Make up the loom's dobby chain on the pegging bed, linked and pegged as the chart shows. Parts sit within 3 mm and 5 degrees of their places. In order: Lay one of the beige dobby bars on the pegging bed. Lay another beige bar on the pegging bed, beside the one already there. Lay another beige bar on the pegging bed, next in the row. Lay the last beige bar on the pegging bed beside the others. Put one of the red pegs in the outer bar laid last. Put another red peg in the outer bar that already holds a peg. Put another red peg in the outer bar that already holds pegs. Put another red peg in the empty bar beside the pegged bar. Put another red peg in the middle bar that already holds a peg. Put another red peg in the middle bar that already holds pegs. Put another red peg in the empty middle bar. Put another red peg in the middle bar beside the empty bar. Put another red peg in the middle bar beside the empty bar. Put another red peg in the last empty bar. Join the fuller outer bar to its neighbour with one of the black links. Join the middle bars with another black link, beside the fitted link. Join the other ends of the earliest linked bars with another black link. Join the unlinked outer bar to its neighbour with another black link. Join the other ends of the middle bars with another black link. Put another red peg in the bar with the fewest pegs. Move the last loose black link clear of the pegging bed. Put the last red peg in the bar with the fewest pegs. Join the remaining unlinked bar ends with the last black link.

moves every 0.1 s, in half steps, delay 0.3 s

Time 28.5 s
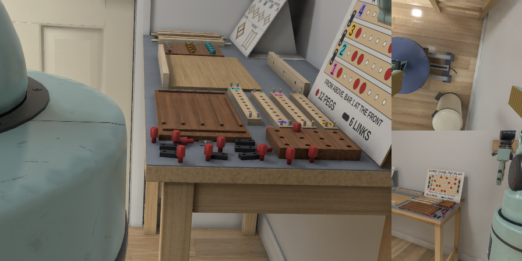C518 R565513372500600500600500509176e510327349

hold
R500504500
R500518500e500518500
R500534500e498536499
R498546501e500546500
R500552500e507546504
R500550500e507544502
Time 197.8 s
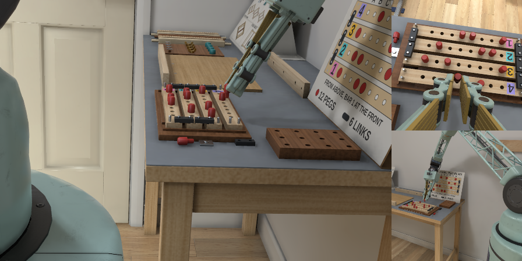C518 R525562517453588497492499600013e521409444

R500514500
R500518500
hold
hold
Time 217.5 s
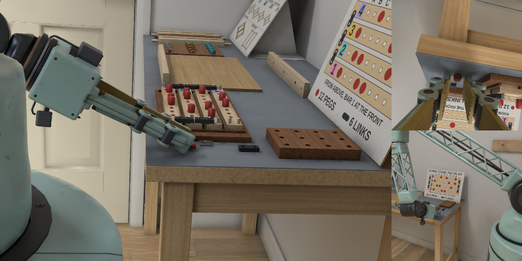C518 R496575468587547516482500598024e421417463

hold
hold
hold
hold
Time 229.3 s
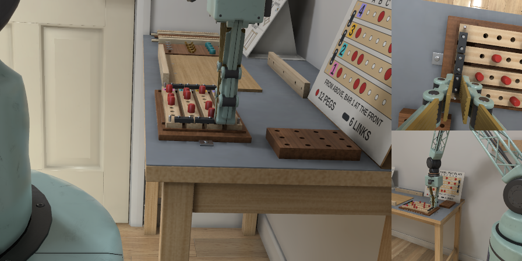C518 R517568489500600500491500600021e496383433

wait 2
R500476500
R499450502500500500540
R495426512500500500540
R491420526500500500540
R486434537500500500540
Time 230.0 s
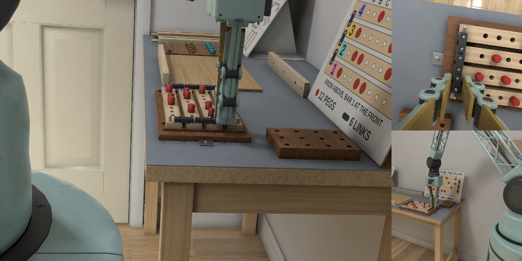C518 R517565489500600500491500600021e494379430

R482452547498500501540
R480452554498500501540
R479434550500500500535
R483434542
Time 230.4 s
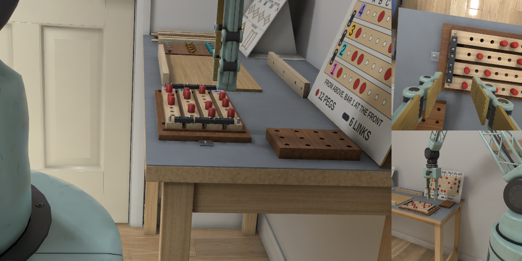C518 R515550495500600501491499600068e489374425

R487452533
R493478519
hold
hold
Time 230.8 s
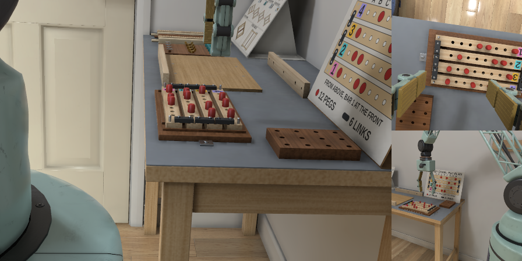C518 R511537505501600500491500600111e484371423

hold
hold
R500500500
hold
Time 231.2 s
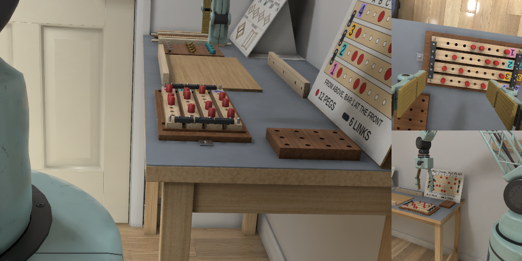C518 R511535507500600500491500600111e484371423

hold
hold
hold
hold
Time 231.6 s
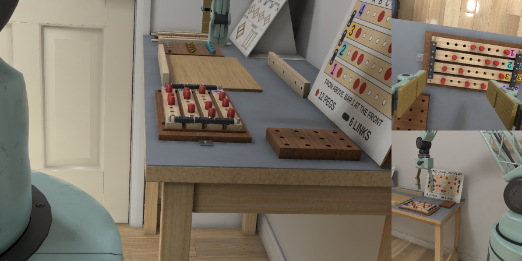C518 R510535507500600500491500600111e484371423

hold
hold
hold
hold
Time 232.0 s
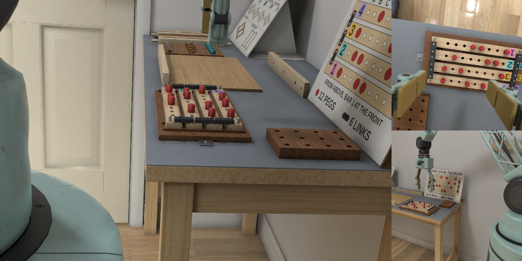C518 R511535507500600500491500600111e484371423

done
